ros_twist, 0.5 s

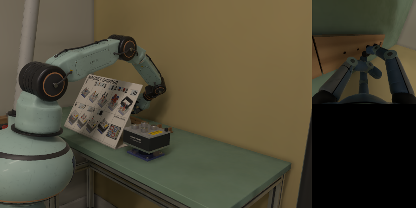R 469 464 57, -31 63 -71, 17 77 61, 22, tips 0 28 100, 14 6 145, -12 5 144. Base. Camera -120 -1060 472, 42 88 -22, 90 -43 5

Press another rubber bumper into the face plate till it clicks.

twist: {linear: {x: 0.005, y: -0.006, z: -0.001}, angular: {x: -0.38, y: 0.78, z: -0.94}}
gripper: {position: 0.006}
thumb: {thumb_x: 0.000, thumb_y: 0.000, thumb_z: 0.000}
index: {index_x: 0.000, index_y: 0.000, index_z: 0.000}
middle: {middle_x: 0.000, middle_y: 0.000, middle_z: 0.000}
cmd_vel: {linear: {x: 0.000, y: 0.000}, angular: {z: 0.000}}
